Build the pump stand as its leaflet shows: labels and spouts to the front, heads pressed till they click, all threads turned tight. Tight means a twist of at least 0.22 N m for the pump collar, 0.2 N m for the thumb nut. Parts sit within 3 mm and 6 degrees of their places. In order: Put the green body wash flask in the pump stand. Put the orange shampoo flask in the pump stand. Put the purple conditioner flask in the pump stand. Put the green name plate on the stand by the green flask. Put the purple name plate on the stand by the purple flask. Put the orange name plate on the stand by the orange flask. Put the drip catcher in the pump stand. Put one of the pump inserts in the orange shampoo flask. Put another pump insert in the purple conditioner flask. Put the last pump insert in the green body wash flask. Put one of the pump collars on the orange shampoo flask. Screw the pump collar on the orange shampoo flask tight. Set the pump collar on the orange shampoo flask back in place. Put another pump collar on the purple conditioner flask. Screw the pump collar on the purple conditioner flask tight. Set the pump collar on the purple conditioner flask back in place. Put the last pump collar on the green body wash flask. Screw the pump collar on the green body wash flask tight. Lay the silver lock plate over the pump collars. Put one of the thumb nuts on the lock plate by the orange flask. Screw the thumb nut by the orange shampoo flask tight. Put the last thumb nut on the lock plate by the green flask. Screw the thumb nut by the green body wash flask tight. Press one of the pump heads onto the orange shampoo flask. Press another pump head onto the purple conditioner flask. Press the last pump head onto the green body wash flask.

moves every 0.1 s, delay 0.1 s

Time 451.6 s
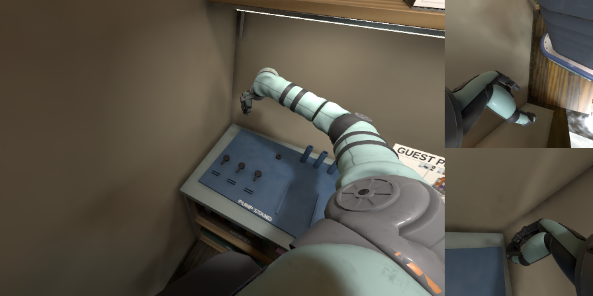C548 R528611409500600500469500595019t514522604i521553606m505554605e582569329 L427718190505585447541450424039t513496604i512425605m506464562e465614159 E469546

R512489483500474500500e521491490
R513495482499472500500
R513498481499471501500
R513499481500471501500
R513499482500471500500
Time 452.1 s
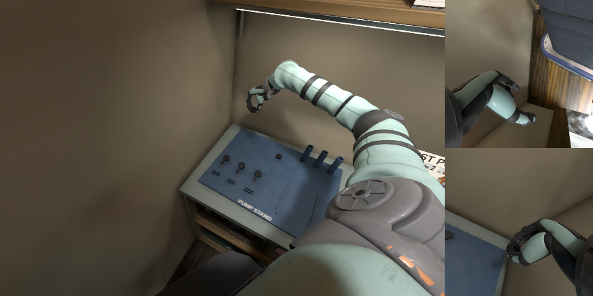C548 R534607400500600501427500568019t514522604i521553606m505554605e592567324 L427717190505585447541450424039t513496604i512425605m506464562e465614158 E469546

R512499482499471500500
R512499481499471500500
R512499481500471500500
R513499482500471500500
R512499482499471500500t500517495
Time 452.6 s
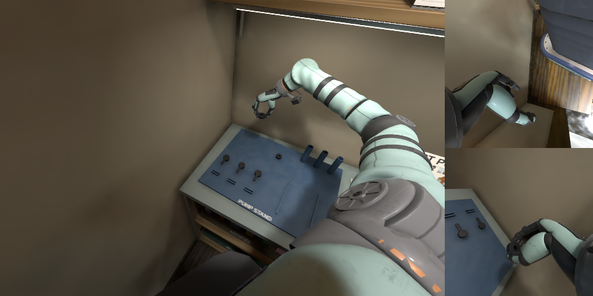C548 R541607390500600501402500521019t514522604i521553606m505554605e594568322 L427717190505585447541450424039t513496604i512425605m506464562e465614158 E469546

R512499481499471500500
R512499481499471499500
R512499481499471499500
R512499482499471500500
R512499482500472500500
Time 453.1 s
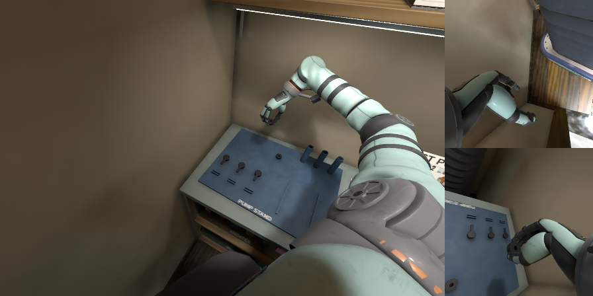C548 R549607380500600501406500467019t512522604i521553606m505555605e593567323 L427717190505585447541450424039t513496604i512425605m506464562e464614158 E469546

R512499483500473499500
R509499485499478499500
R506499489499484500500
R503499494499491500500
hold
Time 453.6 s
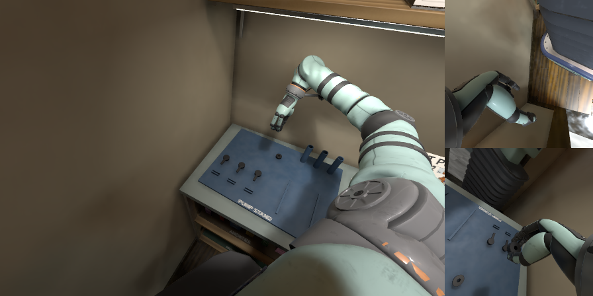C548 R554607373499600501426500433019t512522604i521553606m505555605e593565324 L427717190505585447541450424039t513496604i512425605m506464562e464614158 E469546

hold
hold
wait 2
R498499499t503516495i498489496
hold
hold
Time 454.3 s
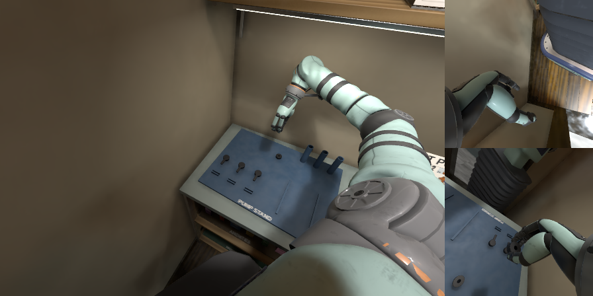C548 R554607373500600500427500432019t512522604i521553606m505555605e592565324 L427717190505585447541450424039t513496604i512425605m506464562e464614158 E469546

hold
B500500498
B500500492
B500500482
B500499472
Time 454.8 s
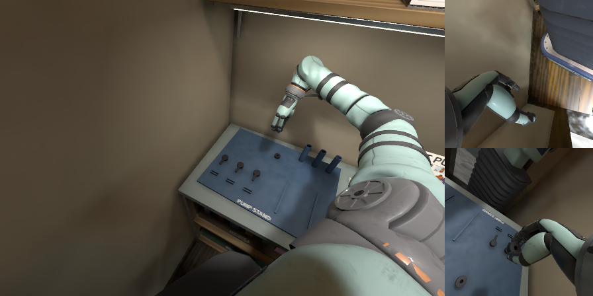C548 R554607373500600500427500432019t513522604i521553606m505554605e592565324 L427717190505585447541450424039t513496604i512425605m506464562e465614158 E469546

R500498499 B500499463
B500499455
B500499447
B500498439
B499498433
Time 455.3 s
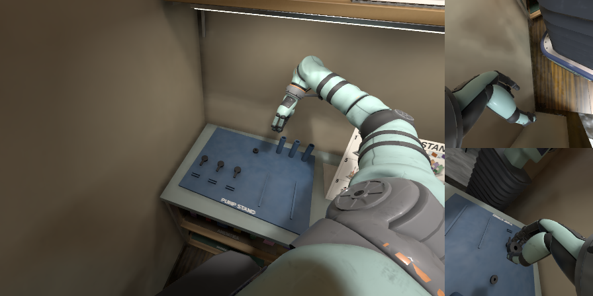C548 R554607373500600500427500432019t513522604i521553606m505554605e592565324 L427717190505585447541450424039t513496604i512425605m506464562e465614158 E469546

B499498428
B500499425
B500499422
B500498420
B500498420
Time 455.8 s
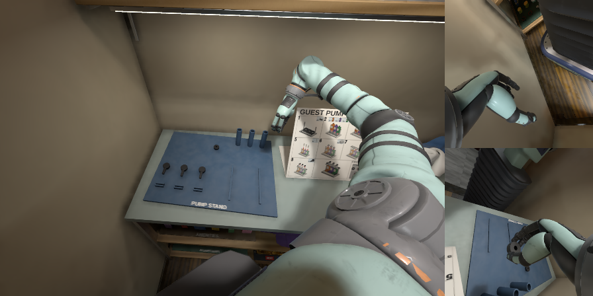C548 R554607373500600500427500432019t513522604i521553606m505554605e592565324 L427717190505585447541450424039t513496604i512425605m506464562e465614158 E469546

B499498421
B499498422
B500498425
B500498430
B500499436
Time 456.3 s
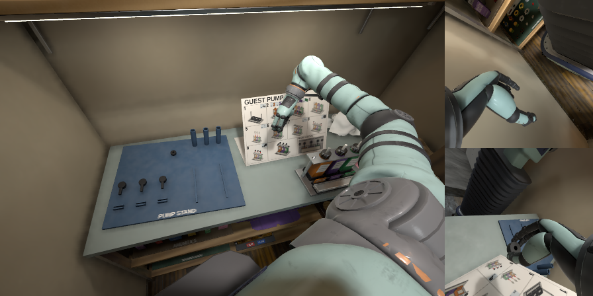C548 R554607373500600500427500432019t513522604i521553606m505554605e592565324 L427717190505585447541450424039t513496604i512425605m506464562e464614158 E469546

B500499442
B500499449
B500499457
B500499465
B499499474
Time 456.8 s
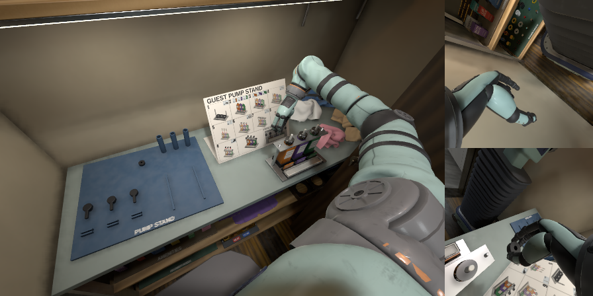C548 R554607373500600500427500432019t513522604i521553606m505554605e592565324 L427717190505585447541450424039t513496604i512425605m506464562e464614158 E469546

B499500484
hold
hold
hold
hold
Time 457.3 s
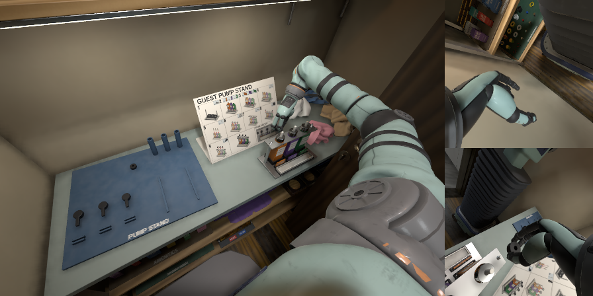C548 R554607373500600500427500432019t513522604i521553606m505554605e592565324 L427717190505585447541450424039t513496604i512425605m506464562e465614158 E469546

hold
hold
hold
hold
Re498507500
Re495515500
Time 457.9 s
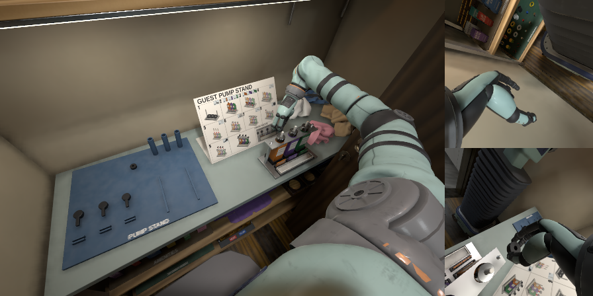C548 R554607373500600500427500432019t513522604i521553606m505554605e592566324 L427717190505585447541450424039t513496604i512425605m506464562e464614158 E469546

Re494517500
Re494514500
hold
hold
hold
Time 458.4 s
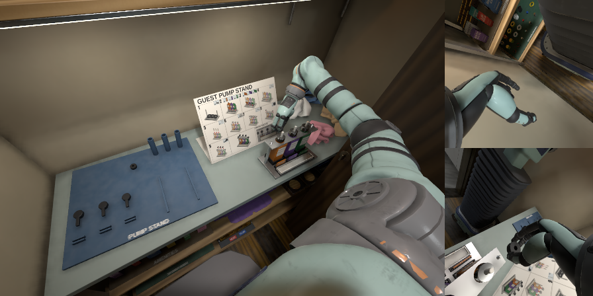C548 R554607373500600500427500432019t513522604i521553606m505554605e590572323 L427717190505585447541450424039t513496604i512425605m506464562e464614158 E469546

R496504500
R494511501500499500500e496503502
R493518502e494506502
R494520501500499499500
R497516500
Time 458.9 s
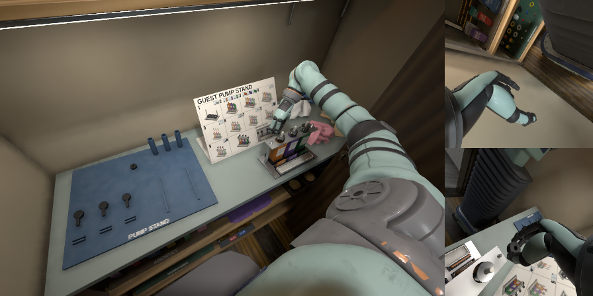C548 R552614374500600500427500431019t513522604i521553606m505554605e587575324 L427718190505585447541450424039t513496604i512425605m506464562e464614159 E469546

R499510499
R499505499
hold
R499499499
hold
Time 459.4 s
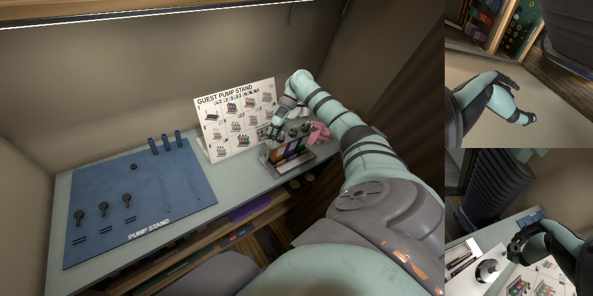C548 R551619374500600500428500431019t513522604i521553606m505554605e586577324 L427718190505585447541450424039t513496604i512425605m506464562e464614159 E469546

hold
hold
R499498500500492500500t502516496i497488496m501493497
R499499500500485500500
R499499500501483500500
R499499500501483500500e493491508
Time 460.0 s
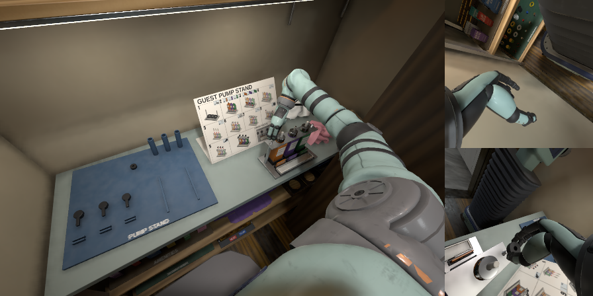C548 R551619374500600500441500419019t512521605i520552606m506554605e583576327 L427718190505585447541450424039t513496604i512425605m506464562e464614158 E469546

R500501499500484500500
R500503499500487500500e495492506
R499506499500493500500
R499509499
R499510499e498503500
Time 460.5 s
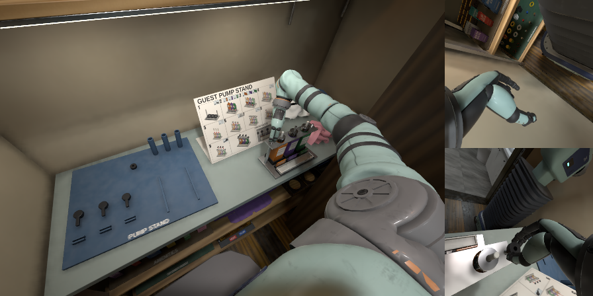C548 R552622374500600500457500410019t512521605i520552606m506554605e581573329 L427717190505585447541450424039t513496604i512425605m506464562e465614158 E469546

R499509499e499501500
R500504499
hold
hold
R499500500500518500500i498490496m499495498
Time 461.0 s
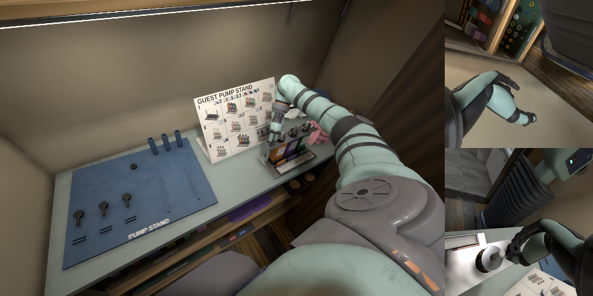C548 R552625374500600500457500410019t512521605i520552606m506554605e581574329 L427717190505585447541450424039t513496604i512425605m506464562e465614159 E469546

R499500500500537500500
R500499499500548500500
R500499499501553500500
R499499500501555501500
R499499500500555501500
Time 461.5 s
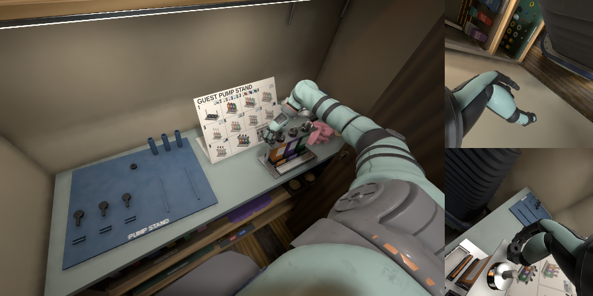C548 R551625374501600500403501475019t512521605i519552605m505554605e597575316 L427717190505585447541450424039t513496604i512425605m506464562e465614159 E469546

R500499500500555501500e533494465
R500500500501555501500
R500500500501555500500
R500499500501553501500t504516495m500493497e516474487
R499500499500550502500e507497490
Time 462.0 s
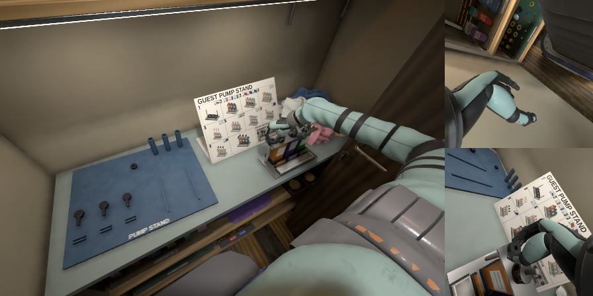C548 R551625375501600500428501570019t512523604i520554606m505555605e611566303 L428717190505585447541450424039t513496604i512425605m506464562e465614159 E469546

R499500499500550501500e500518493
R499500500501552500500
R499499500501554500500
R499499499501552500500
R499499500501546500500
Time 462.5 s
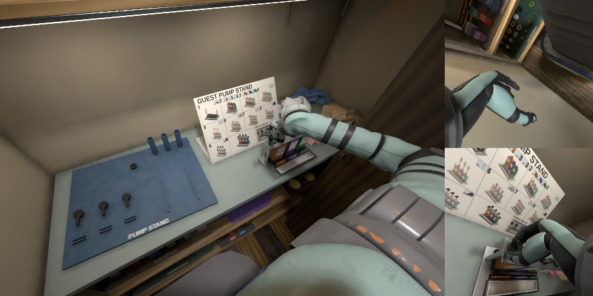C548 R551625375500600500516500599019t513523604i520554606m505555604e606577305 L427717190505585447541450424039t513496604i512425605m506464562e465613158 E469546

R499498500501530500500t501515496i498487496
R499498499501513499500
hold
hold
R499499499500499500500t502515496i499490497m500494498
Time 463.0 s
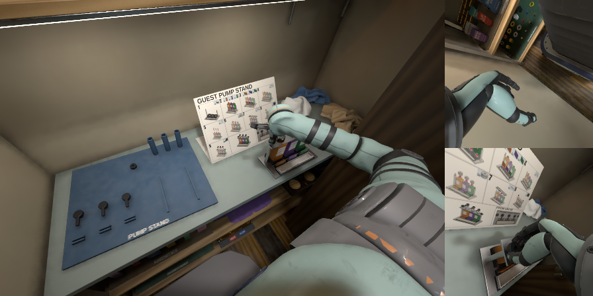C548 R551625375500600501543499590019t512522604i520553606m505555604e601581308 L427717190505585447541450424039t513496604i512425605m506464562e465613158 E469546

R499499499499498500500t501507499i499495499m500497500
R500498499499496500500t500499500i500501500m500501500
R499498499500491500500
R499495499500477500500t500498500i500501500m500502500
R499492499500463500500t500498500i499502500m500502500
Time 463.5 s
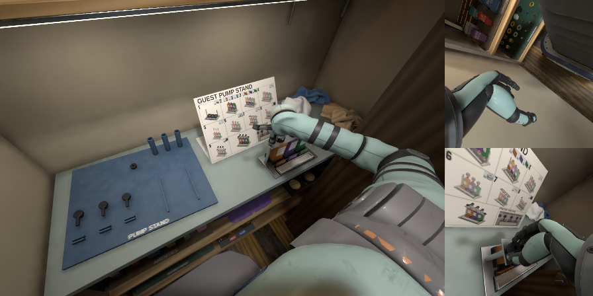C548 R551624375500600500525500597024t513520605i520555606m505557605e605578306 L427717190505585447541450424039t513496604i512425605m506464562e465613158 E469546

R500493498500452500500t500496500i499503500m500503500
R500496498500447500500i500506499m500503500e517475486
R500497499500446501500t500499500i500506499e510479493
R500498501500447501500i500504499
R500498503501447501500i501500500
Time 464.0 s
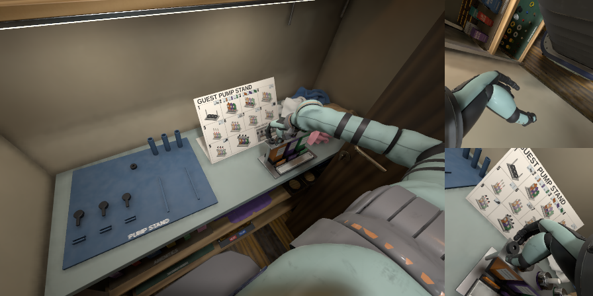C548 R551623374501600499435501576032t513517605i520563605m505561605e611567302 L427717190505585447541450424039t513496604i512425605m506464562e464614159 E469546

R499497502501446501500i500499500
R498497501500445501500
R497498500499444501500i500499500
R497498500499444500500
R497497500500444500500
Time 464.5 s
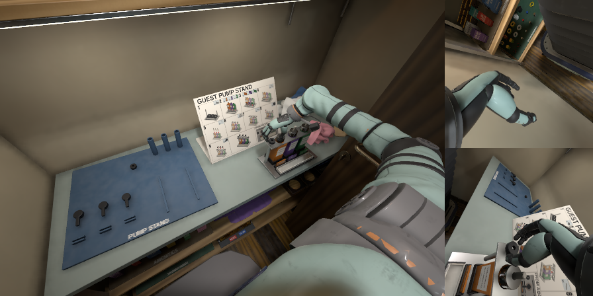C548 R551623375500600501401500483031t513518605i520561605m505561605e599575314 L427717190505585447541450424039t513496604i512425605m506464562e464614158 E469546

R498497499500444500500
R498498499500445499500
R499501500500449499500
R499504500500456499500
R499503500500473498500
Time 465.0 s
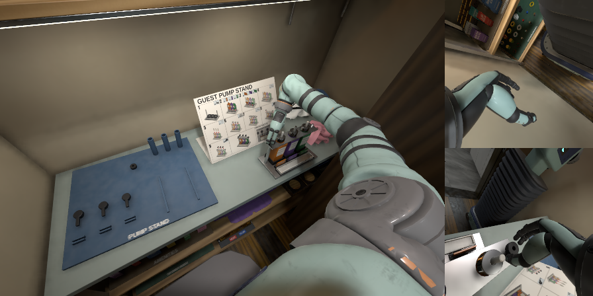C548 R551625374498600500458500409031t513518605i520561605m505561605e580573329 L427717190505585447541450424039t513496604i512425605m506464562e465614158 E469546

hold
R500498499500498499500
R500498499
hold
Rt500502500i500498500m500498500
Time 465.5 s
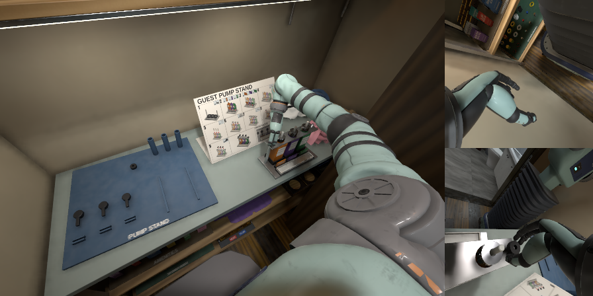C548 R551625375500600500466500406031t513518605i520561605m505561605e578573330 L427717190505585447541450424039t513496604i512425605m506464562e465614158 E469546

R499498499500501500500t500505500i500496500m500496500
Rt500505500i500496500m500496500
R500498499500501500500t500505500i500496500m500496500
R500498499500502500500t500499500i500496500m500496500
Rt500501500i499500500m500500501
R499498499501502500500t501507498i499498499m500498499
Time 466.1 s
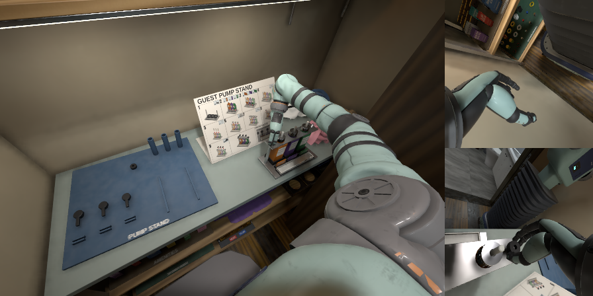C548 R551625375500600500463500407023t512521605i520556605m505556605e579573330 L427717190505585447541450424039t513496604i512425605m506464562e465614158 E469546

R499498499501505500500t501514497i499495499m500495498
R499498499500509500500t502517495i499493498m500493497
R499498499500522500500
R499498499500536500500t502517495i499492498m499492497
R499498498500546500500t502516495
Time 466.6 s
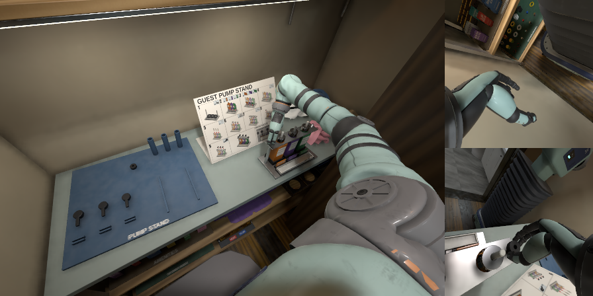C548 R551625375500600500441500419020t513523604i520556605m506555605e585575326 L427717190505585447541450424039t513496604i512425605m506464562e465614158 E469546

R499498498500552501500
R499498499500554501500
R499498499500554501500
R499499499501555501500
R499499499501555500500
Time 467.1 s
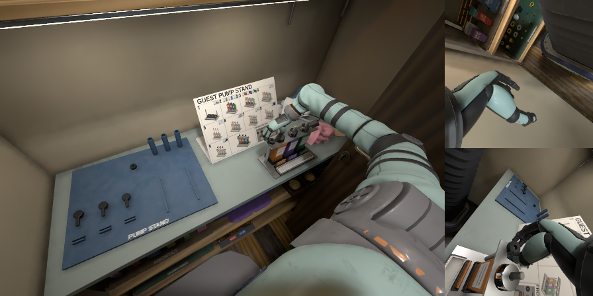C548 R551625375501600500400501505019t512523604i520555605m505555605e604573309 L427717190505585447541450424039t513496604i512425605m506464562e464614158 E469546

R500499499500552500500
R499499500500549501500
R498499499501547501500e508479494
R498499498501546501500e503507493
R498499499500548500500
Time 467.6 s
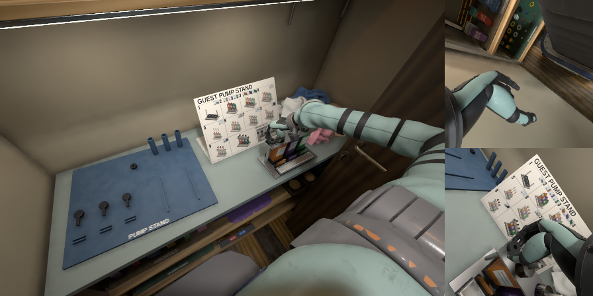C548 R551625375500600500446501584019t512524604i520556605m505555605e612564303 L427717190505585447541450424039t513496604i512425605m506464562e464614159 E469546

R499499500500552500500
R499498500501552500500
R499498500501548499500
R498498500501537499500
R498498500500519499500
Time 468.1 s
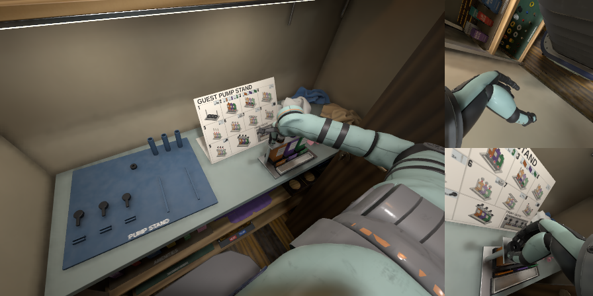C548 R551625375499600500533500594019t512524604i520556605m505555605e604577309 L427718190505585447541450424039t513496604i512425605m506464562e465614159 E469546

hold
hold
Rt502514496i499493498m500494498
R499498500500499499500t501506499i500497499m500497499
R499498500500496499500t500499500i500501500m500501500
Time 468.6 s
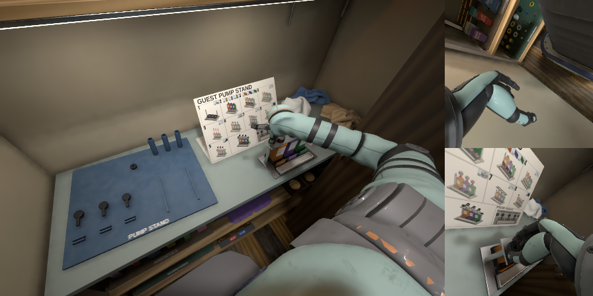C548 R551625375499600500542500591020t512523604i520556605m505555605e602578310 L427718190505585447541450424039t513496604i512425605m506464562e464614159 E469546

R499497500500490500500t500499500
R499495500500476500500t500499500i500502500m500502500e514488489
R500493499500462500500t500499500i500503500m500502500e520479484
R500494499500451500500t500497500i500504500m500504500e521472483
R499496499500446500500m500503500e515470489
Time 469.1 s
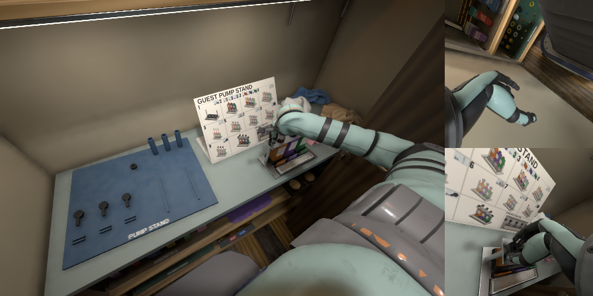C548 R551623375500600500499500600025t512520605i520559605m504558605e610569304 L427717190505585447541450424039t513496604i512425605m506464562e465613158 E469546

R499498499500447500500e508474496
R500498501500449501500m501501500e501488502
R500498502500449501500t501499500
R499498502500446501500
R499498500500443501500
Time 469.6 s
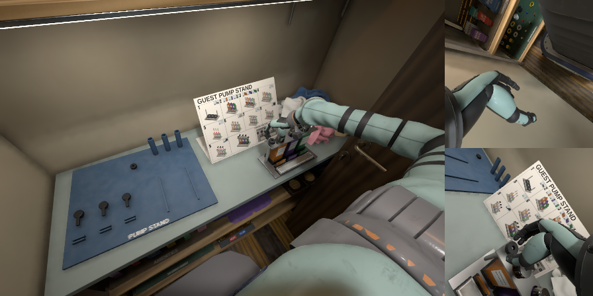C548 R552623375501600500416501554031t512518605i520561605m505561605e609567305 L427717190505585447541450424039t513496604i512425605m506464562e464614159 E469546

R498498499500442501500
R497498500500443500500
R497498500499443500500
R498498499499443499500
R498498499500443499500
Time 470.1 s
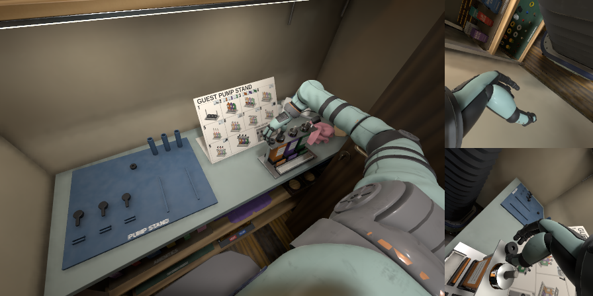C548 R551623375499600500413499451031t513518605i520561605m505561605e591574322 L427717190505585447541450424039t513496604i512425605m506464562e464614158 E469546

R499501500500446499500
R499504500500453499500
R499504499500469499500e481494512
R499501499500486499500
hold
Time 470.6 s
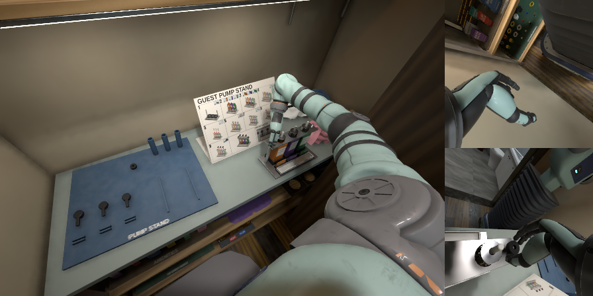C548 R551625375499600500473500404031t513518605i520561605m505561605e578571331 L428717190505585447541450424039t513496604i512425605m506464562e465614158 E469546

hold
hold
R499498499500501499500t500501500i500499500m500499500
Rt500505500i500495500m500495500
R499498499500501500500
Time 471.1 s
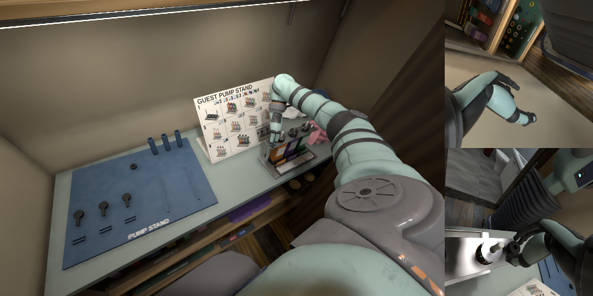C548 R551625375500600500473500404030t513518605i520560605m505560605e577571331 L427717190505585447541450424039t513496604i512425605m506464562e465614158 E469546

R499498499500502500500t500505500i500495500m500495500
Rt500499500i500495500m500495500
R500498499501502500500t500501500i500499500m500499500
R500499499501505500500t500508498i499497499m500497499
R500499500500510500500t501515496i499495498m500495497
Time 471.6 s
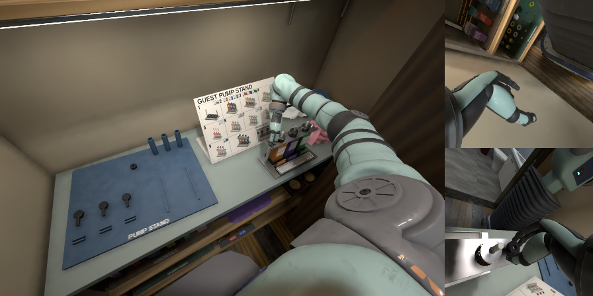C548 R551625375500600501470501405023t513521605i520556606m505556606e579572331 L427717190505585447541450424039t513496604i512425605m506464562e465614158 E469546

R499498500500524500500t502517495i499493498m500493497
R499498499500539500500i499493498
R500498498500548501500t502516495i499492497m499492497
R500498498500553501500i499492498
R499498499500556501500
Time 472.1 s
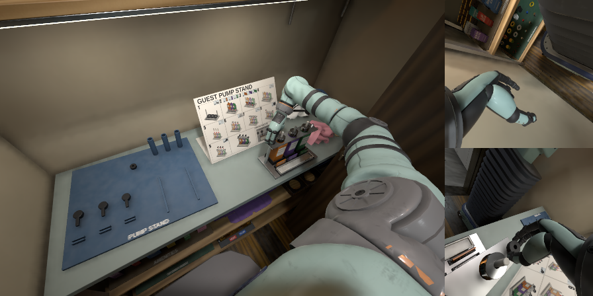C548 R551625375500600500419500442019t512523604i520555605m505555605e592573321 L427717190505585447541450424039t513496604i512425605m506464562e464614158 E469546

R499498499500556501500
R499498499500556500500
R499498499501555500500
R499498499501550501500
R499499500501545501500
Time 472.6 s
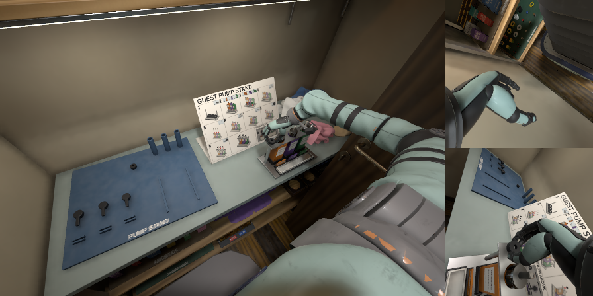C548 R551625375501600500409501541019t512523604i521555605m505555605e609561307 L427717190505585447541450424039t513496604i512425605m506464562e464614159 E469546

R499499499500541501500
R498499498500539501500t503516496i498492498e503492496
R497499499500539500500e504524492
R499499499500544500500e500538494
R499499499501551500500
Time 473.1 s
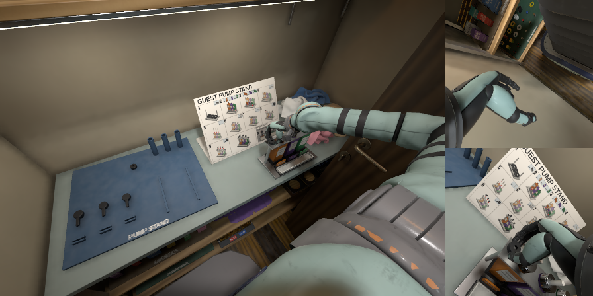C548 R551625375500600499464501593019t511523604i520555605m505555605e611562304 L427717190505585447541450424039t513496604i512425605m506464562e464614158 E469546

R499498500501552499500
R498498500501548499500
R498498500500535499500
R499498500500516499500
hold
